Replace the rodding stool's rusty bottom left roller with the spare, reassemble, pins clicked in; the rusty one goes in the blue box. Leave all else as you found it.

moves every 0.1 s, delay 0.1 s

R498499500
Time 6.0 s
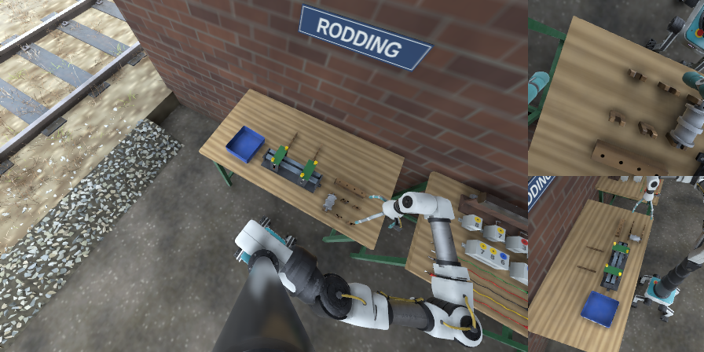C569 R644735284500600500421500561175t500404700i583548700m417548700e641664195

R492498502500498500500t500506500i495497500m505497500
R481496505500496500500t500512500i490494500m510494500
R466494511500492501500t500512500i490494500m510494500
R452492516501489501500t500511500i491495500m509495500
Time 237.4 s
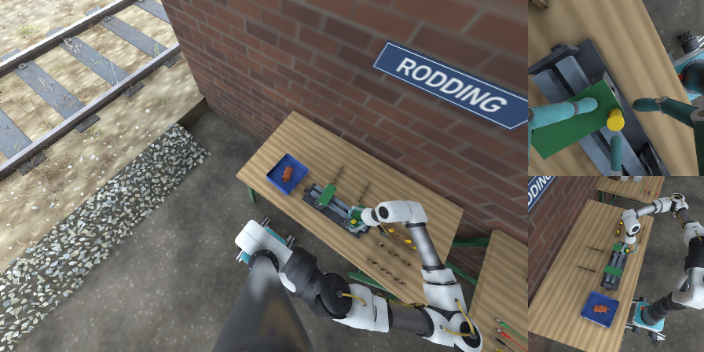C569 R620740276496600499401496514051t500468700i527516700m472516700e640665190

R498482500
R499468500
R498456500
R509460496
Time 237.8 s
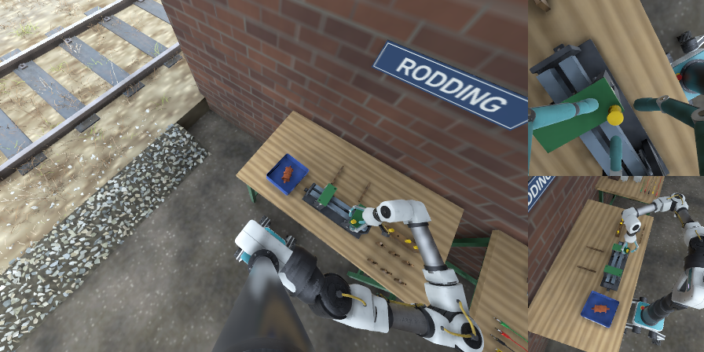C569 R620734276496600499401496514050t500469700i527516700m472516700e640663190

R528476490
R547496484
R558510480e492492472
R561516479
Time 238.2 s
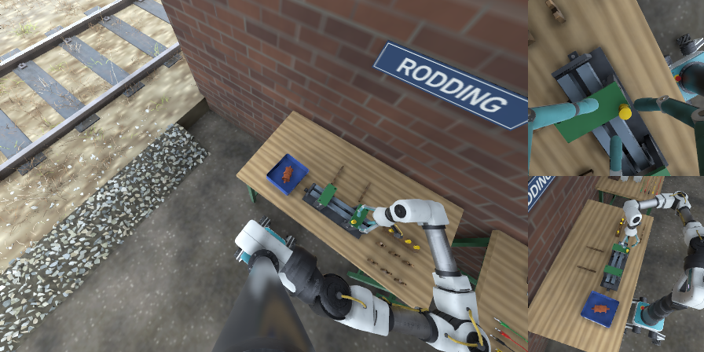C569 R630727273496600499401496514050t500469700i527516700m472516700e639660184

R561518479501500500500
R560519479
R560520479
R560519479
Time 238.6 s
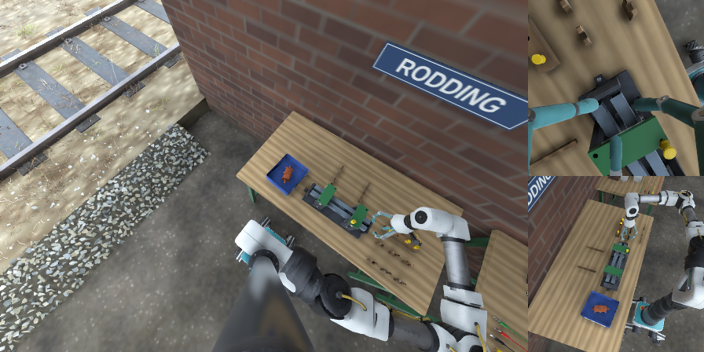C569 R653735266495600500401495514050t500469700i527516700m472516700e637660179

R560519480
R560519480500500500500
R560519480
R560519479
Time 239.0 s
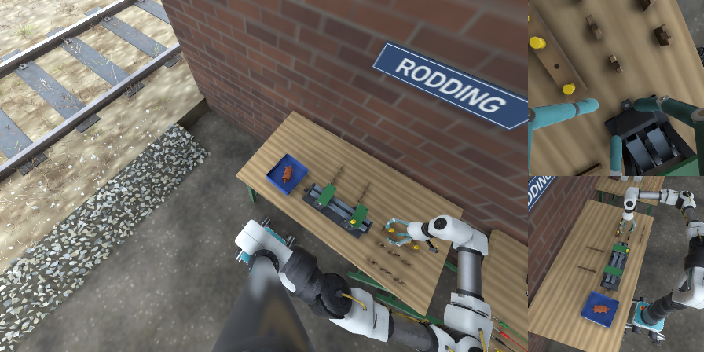C569 R671741260494600500401494513050t500469700i527516700m472516700e637662180

R560519479
R560518479501500499500
R559518480
R558518480
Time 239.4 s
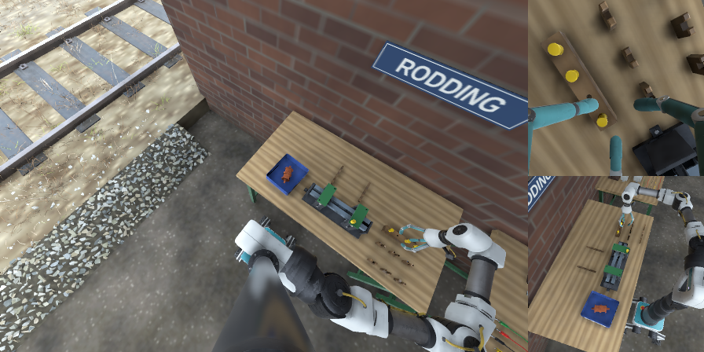C569 R694748252493600500401493513050t500469700i527516700m472516700e638665186

R556518481
R550516483500500499500
R540512486
R527507490
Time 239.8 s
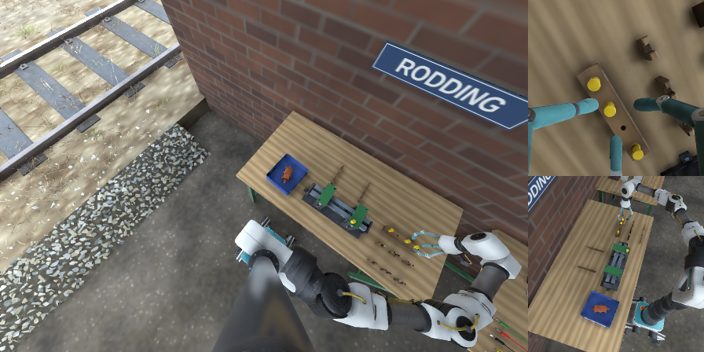C569 R710754247493600501401493513050t500469700i527516700m472516700e640668199

hold
hold
hold
R498498500
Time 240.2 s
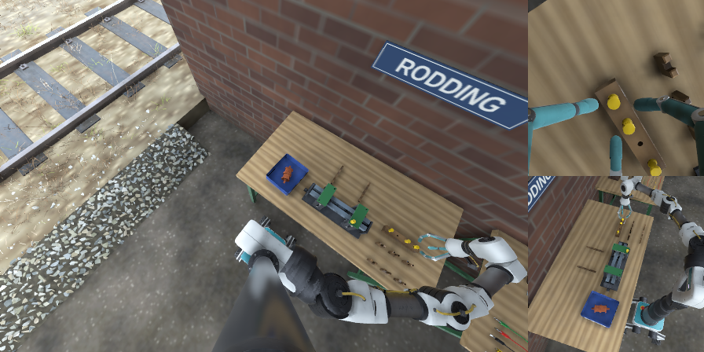C569 R716756245493600501401493513050t500469700i527516700m472516700e641669203

hold
hold
R497510499t500502499i498499499m502499499
R497521499t500502500i499499500
R497529499t500501500
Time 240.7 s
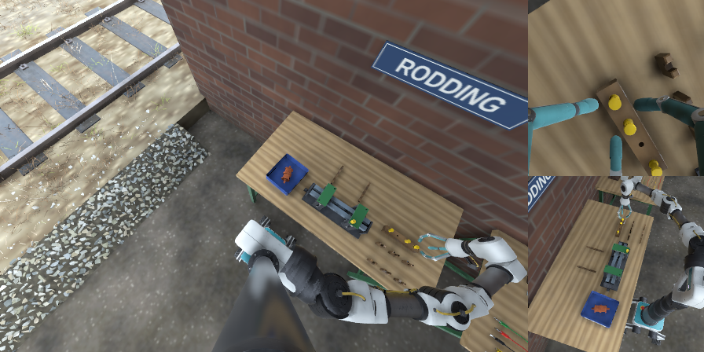C569 R716757245494600501401494513048t500470699i526515699m473515700e641670203

R498529499
R498523499
R497516499
hold
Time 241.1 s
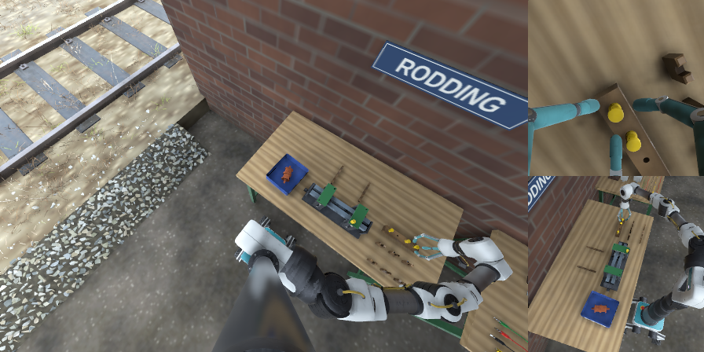C569 R716767245494600500401494513047t500470700i526515700m474515699e640674207

hold
R497499500
hold
hold
hold
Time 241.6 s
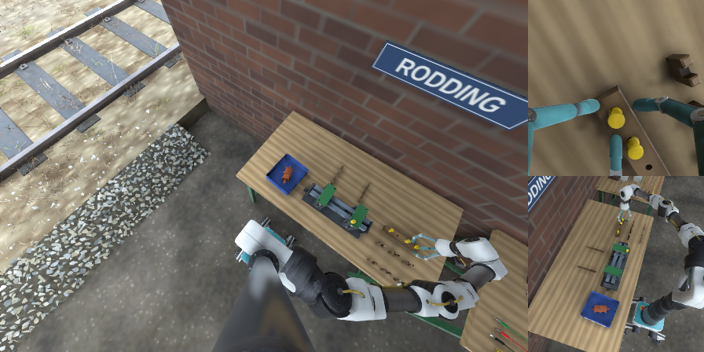C569 R716769245494600500401494513047t500470700i526515700m474515699e640675207

hold
hold
R496497500
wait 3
Rt500514500i489494500m511494501
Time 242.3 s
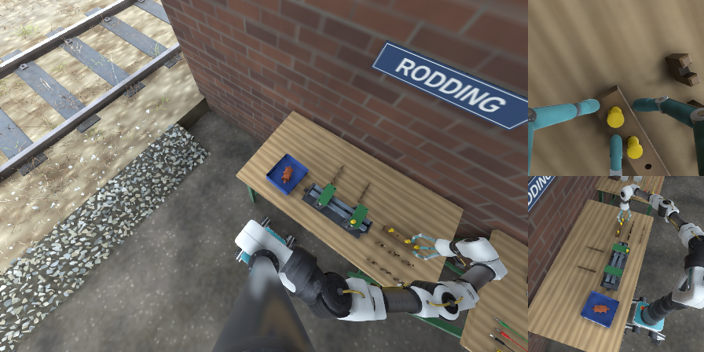C569 R716769245494600500401494513047t500470700i526515700m474515699e640675206

Rt500519500i482490500m517490501
Ri483490500m517490500
hold
hold
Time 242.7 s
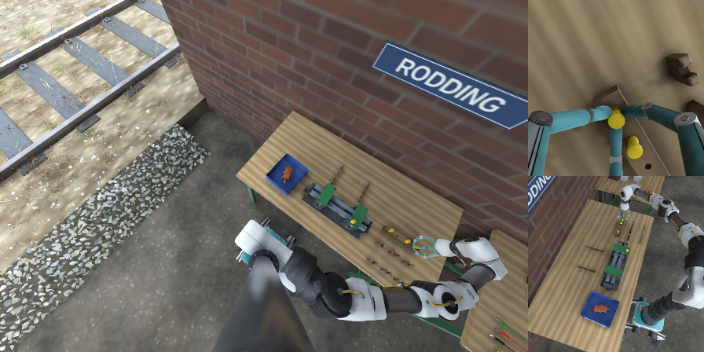C569 R716769245494600500401494513012t500487700i510506701m489506700e640675206

Rt500503499i494497498m507497498
Rt500505499i491496497m510495498
Rt500506498i489495496m512494497
Rt500507497i487494494m514493495
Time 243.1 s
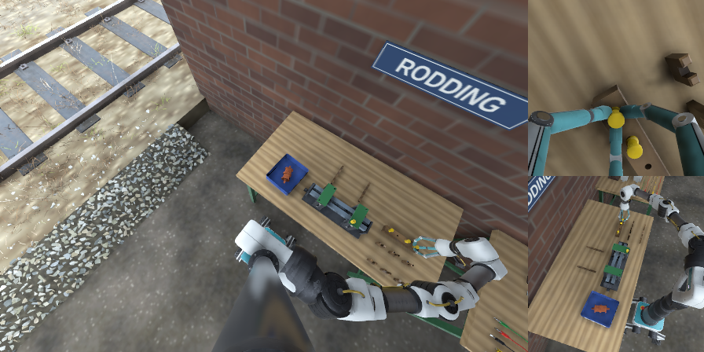C569 R716769245494600500401494513010t500488700i510505701m490505701e640675206

Rt500508497i485493493m516493494
Rt500509497i483492492m517492492
hold
hold
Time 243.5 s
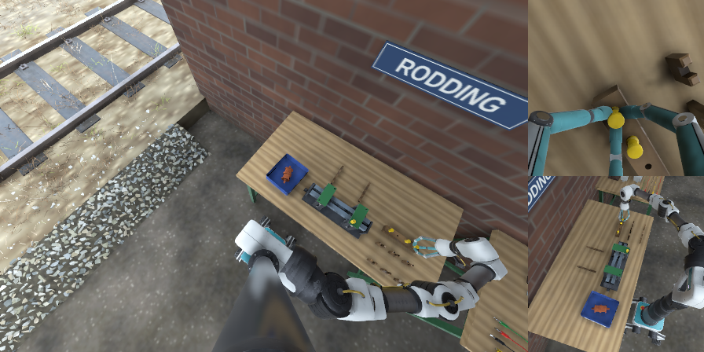C569 R716769245494600500401494513009t500488699i509505700m491505700e640675206

R497489499
R497480499
R498472499
R497469499
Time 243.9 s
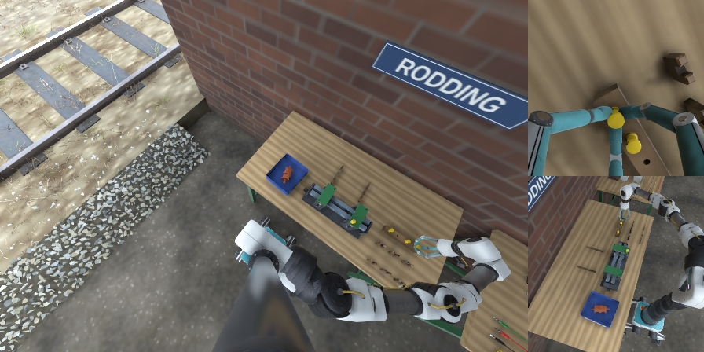C569 R715764245494600501401494513009t500488699i509505700m491505700e640673204

R494468501
R488467504
R473469511
R457471519e497486470
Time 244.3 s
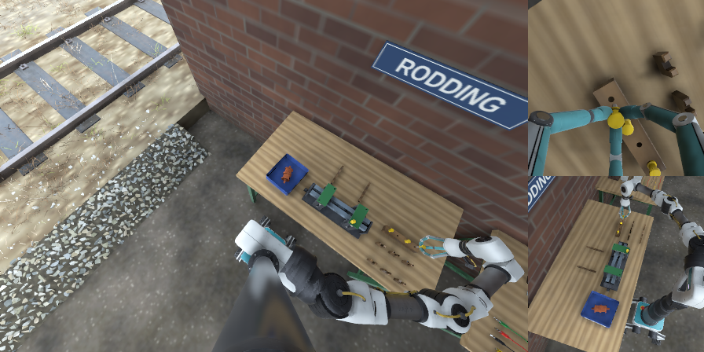C569 R711753247494600500401494513009t500488699i509505700m491505700e640668198

R444476525
R437479527
R435481528
R435481529
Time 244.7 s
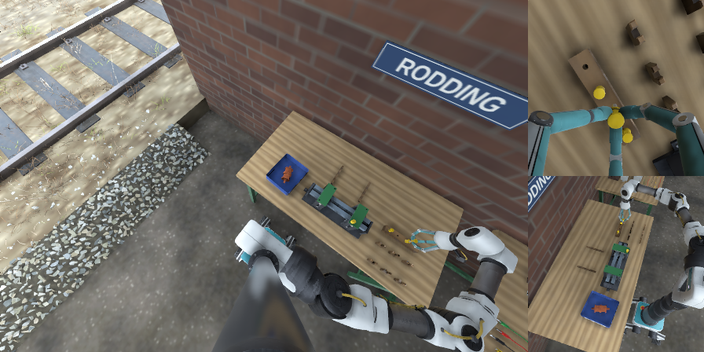C569 R694747255495600500401495513009t500488699i509505700m491505700e638663187

R435481529
R436481529
R436482528
R436482528
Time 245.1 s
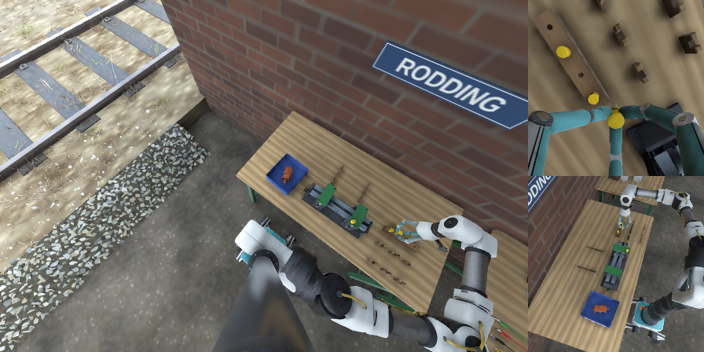C569 R671740266495600500401495513009t500488699i509505699m491505700e638662184

R436482528
R436481529
R436482529e504499513
R435483529e505499517
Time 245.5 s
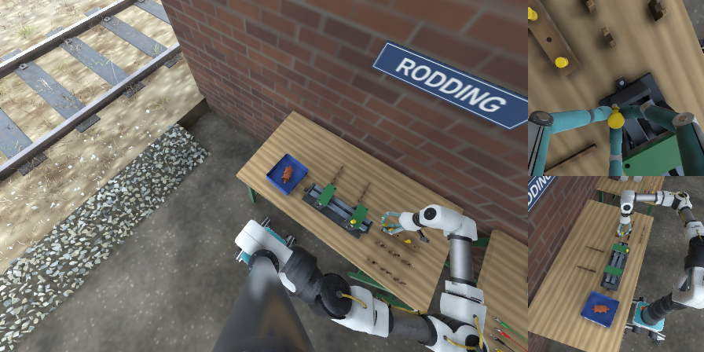C569 R653735274495600501401495513009t500488699i509505699m491505700e639662187

R435486529
R435489529
R435492529
R435495529
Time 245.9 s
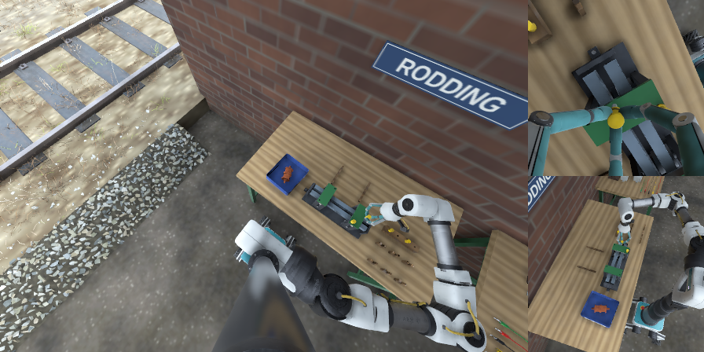C569 R632732284495600501401495513009t500488699i509505699m491505700e641663195

R434497529
R434498529
R434498530e502508546
R434498530e500507549
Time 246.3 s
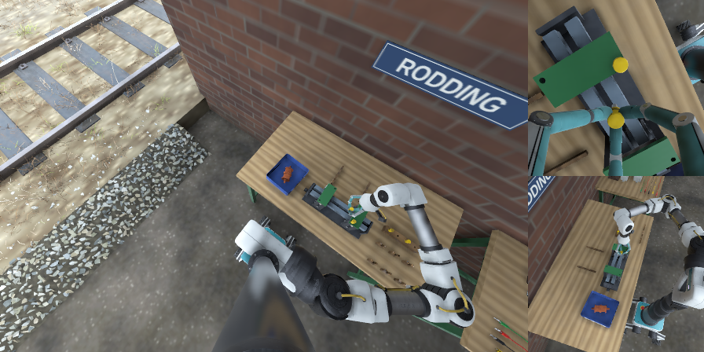C569 R610731294494600500401494513009t500488699i509505699m491505700e642666210

R436499529
R439499527
R449499522
R460498517
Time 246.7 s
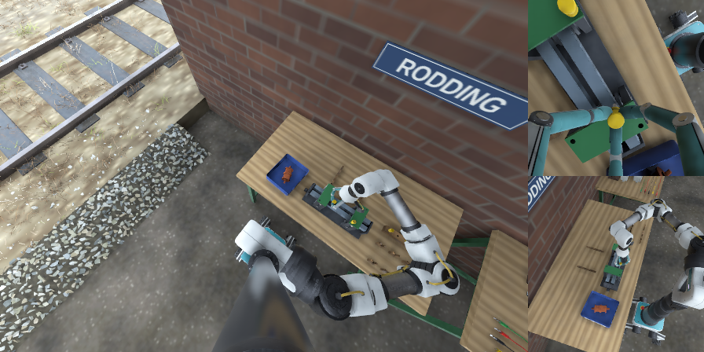C569 R591731303494600500401494513009t500488699i509505699m491505700e641669228

R476498510501500501500
R488499504
hold
hold
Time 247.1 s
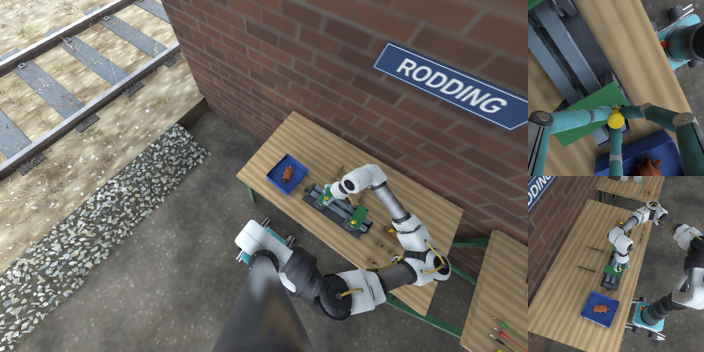C569 R585731305494600501401494513009t500488699i509505699m491505700e640670233

hold
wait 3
R499500500
hold
hold
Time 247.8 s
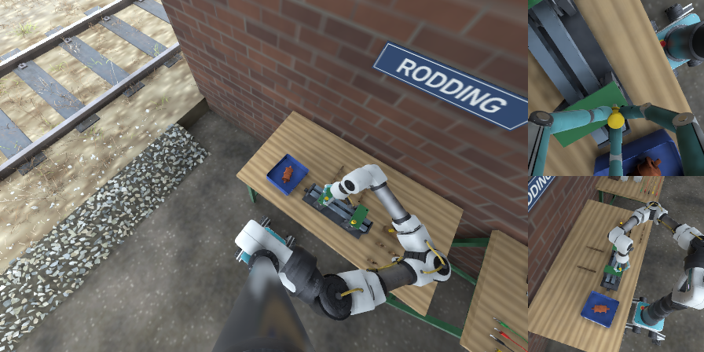C569 R585732305493600501401493513009t500488699i509505699m491505700e640670233

R499499500
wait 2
R489502501500500499500
R481505502501500499500
R481508502
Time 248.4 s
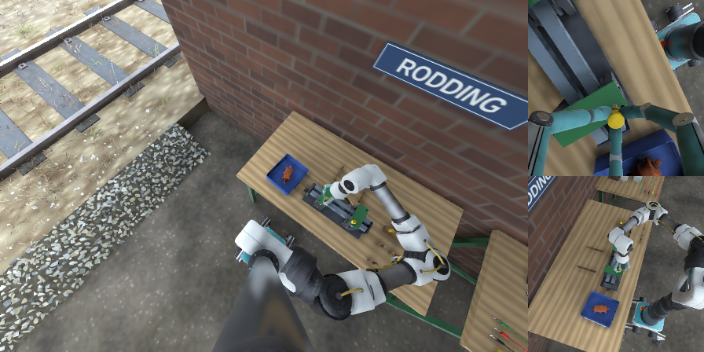C569 R583732306494600501401494513009t500488699i509505699m491505700e640671234

R488508502
R495508501
R498508500
R498506500
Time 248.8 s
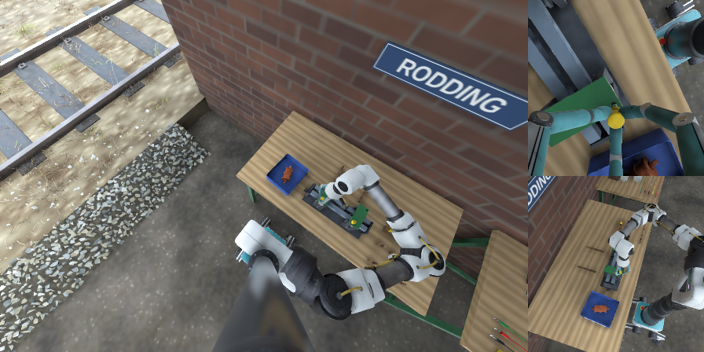C569 R581735306494600502401494513009t500488699i509505699m491505700e639672236

hold
hold
hold
R499503500
R499507500
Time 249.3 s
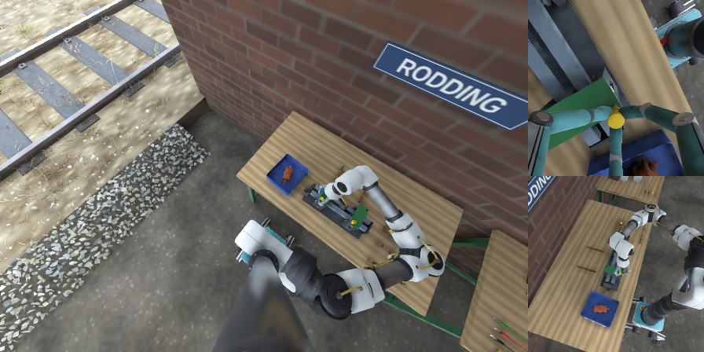C569 R580736306494600502401494513009t500488699i509505699m491505700e639673235

R499511500
R499511499
R499510499t500501500i497499500m503499499
Rt500502501i496499501m504499499
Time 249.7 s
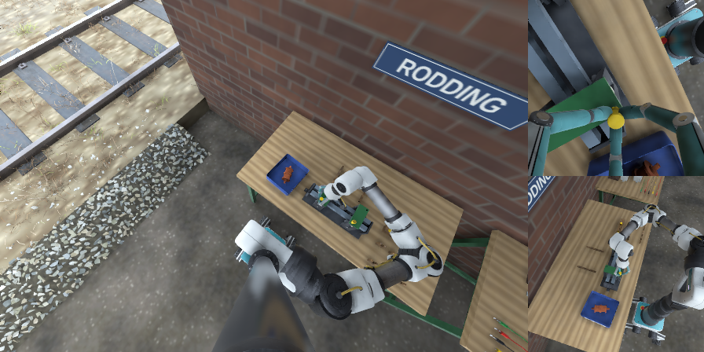C569 R581739306494600502401494513009t500488699i509505699m491505700e639675235

Rt500503500i494498500m506498498
Rt500505500i492497500m509496498
Rt500506498i490495497m510495497
Ri488494495m512494496
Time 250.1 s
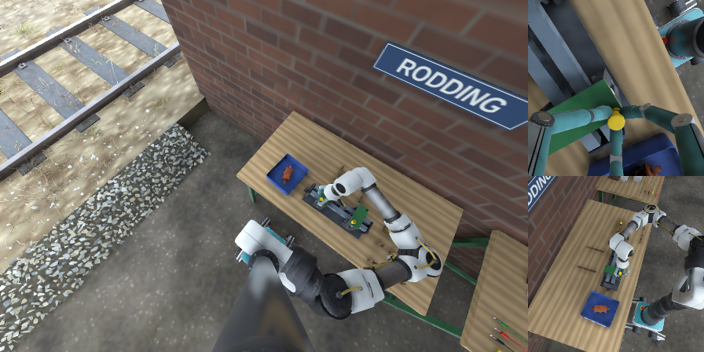C569 R581740306494600502401494513010t500488701i509506702m491506700e639675235

Rt500503499i494497498m506497498
Rt500499500i501500500m500500499
R498501500t500499500i501501500m499501500
Rt500498500i502501500m498501500
Rt500498500i502501500m498501500
Rt500497500i503501500m497501500
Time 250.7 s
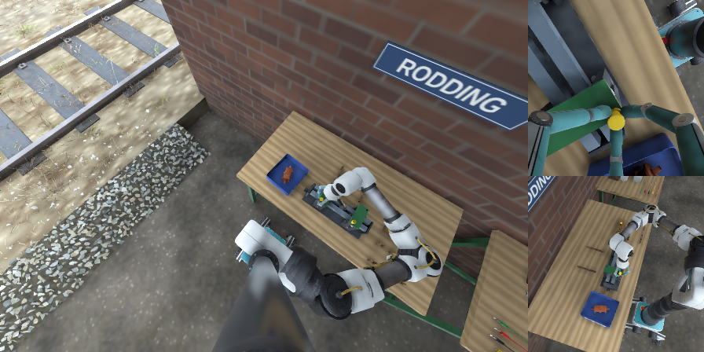C569 R581740306494600502401494513016t500485700i512507701m488507700e639675235

Rt500492500i508505499m494504500
Rt500487499i511506498m490506499
Rt500485499i513507498m487508499
Ri510505499m489506499
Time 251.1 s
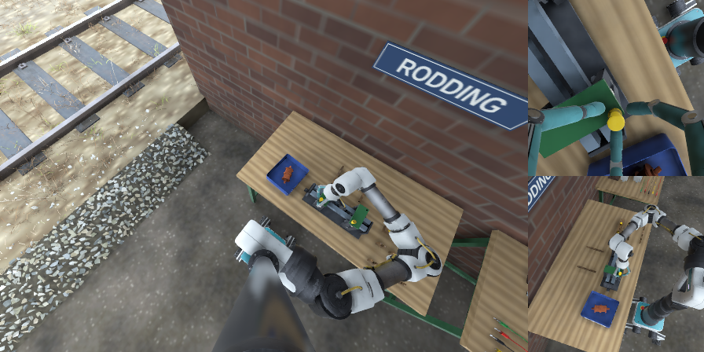C569 R581741306494600502401494513039t500472700i522513700m479513699e639675235

Rt500496500m494503500
Ri502501500
R499493500
R499482500
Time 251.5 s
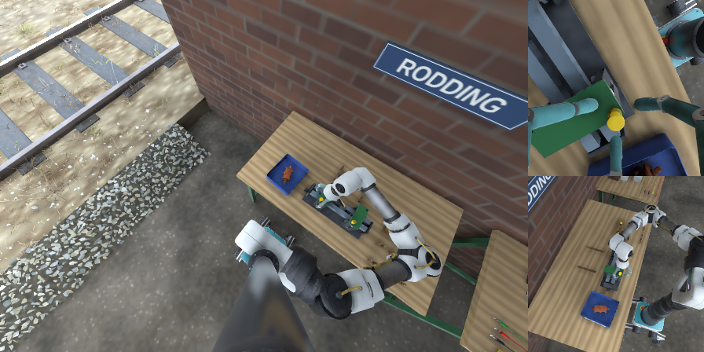C569 R581740306494600502401494513050t500468700i528516699m473516699e639675235

R499468500
R498455500e504478503
R509457496
R528470489
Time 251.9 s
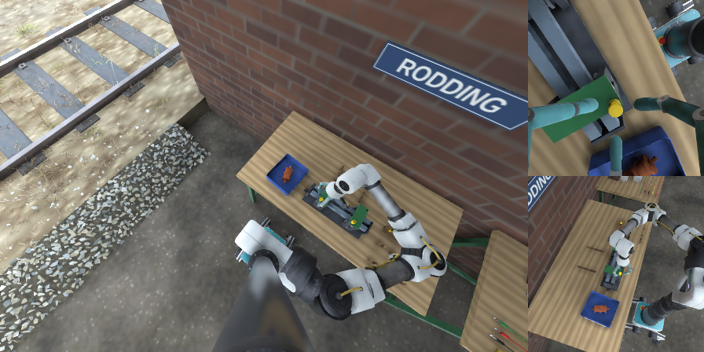C569 R581728306494600502401494513050t500468700i528516699m473516699e640669236

R546488481
R558500477
R561508476
R562510477
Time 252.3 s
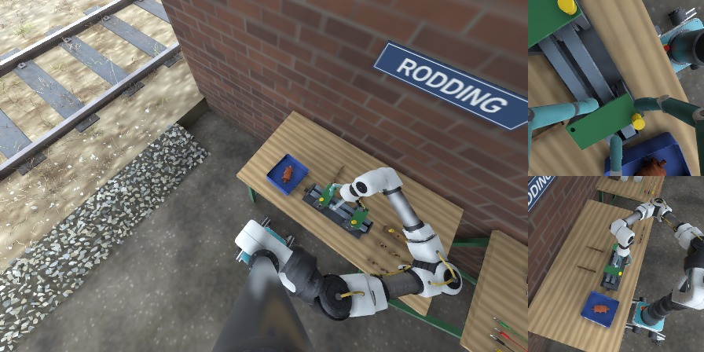C569 R599726299494600502401493513050t500468700i528516699m473516699e643666220

R562511477
R562512477
R561513476
R561513477
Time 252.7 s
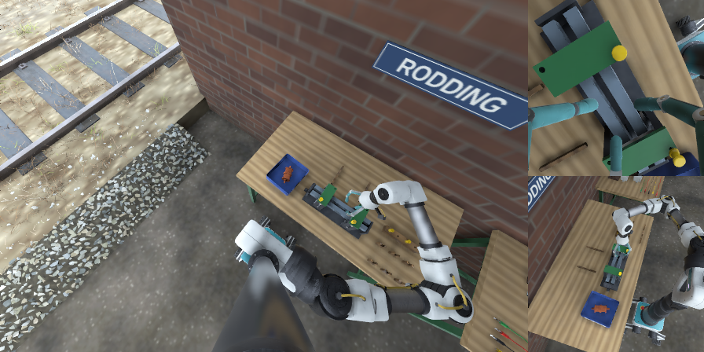C569 R620731292493600502401493513050t500468700i528516699m473516699e642665204

R561514477499500499500e496495467
R561514477e496494472
R561516477
R560518477
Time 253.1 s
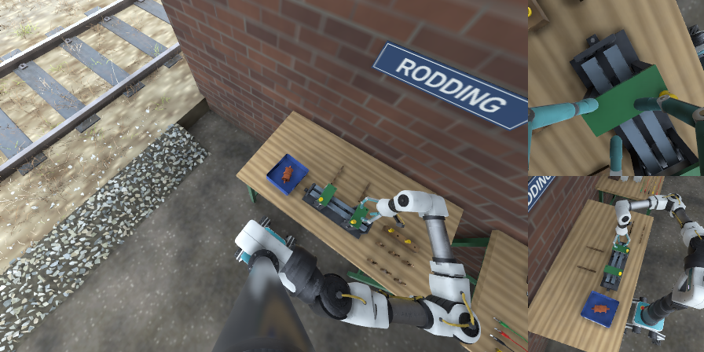C569 R640736285494600501401493513050t500468700i528516699m473516699e641664195

R560520477
R559522477
R558523478
R558525478
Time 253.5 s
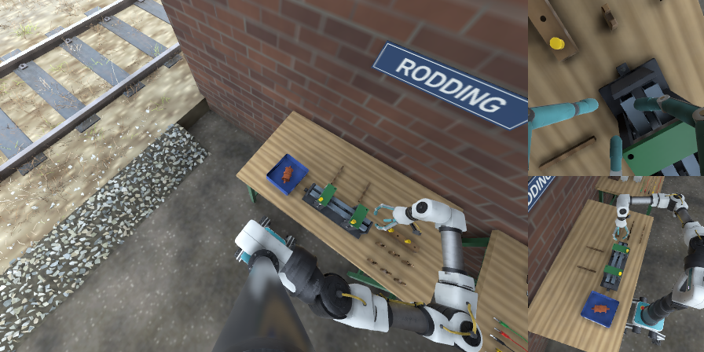C569 R661744277493600501401493513050t500468700i528516699m473516699e640665191

R556526478
R555525479
R548522481
R539517485500500499500
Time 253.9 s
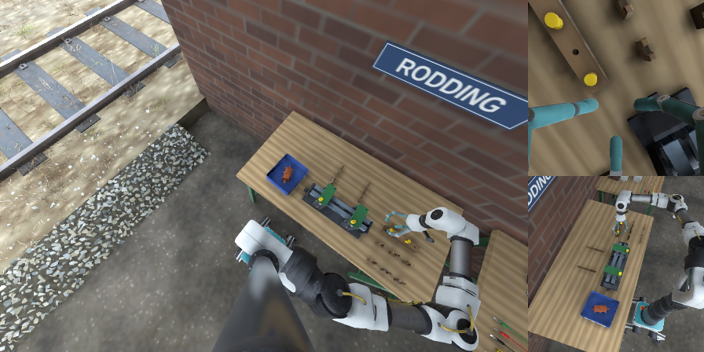C569 R681753270493600501401493513050t500468700i528516699m473516699e640667192

R525512489
R513506495
R504501498
hold
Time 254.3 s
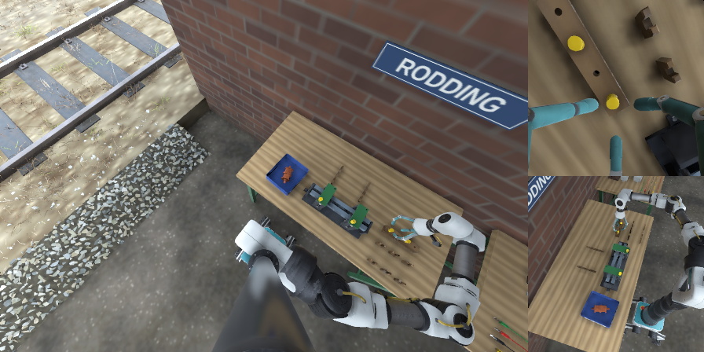C569 R686756268494600501401494513050t500468700i528516699m473516699e640669194

hold
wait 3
R498497500
hold
hold
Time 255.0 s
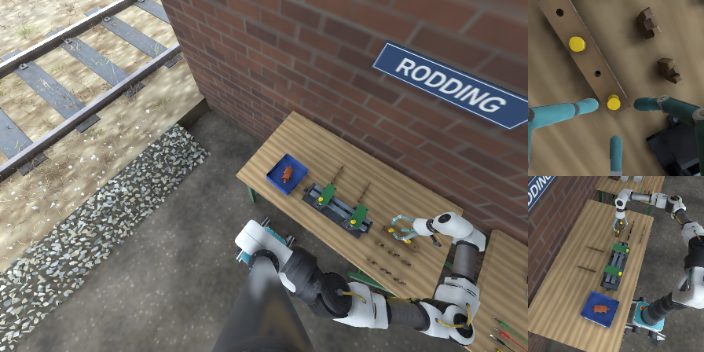C569 R686756268494600501401494513050t500468700i528516699m473516699e640669194

hold
R499510500t500502500i498499500m501499500
R499522499t500507498i491495498m509495498
R499530499t500501500i498499500m501499500
R499530499
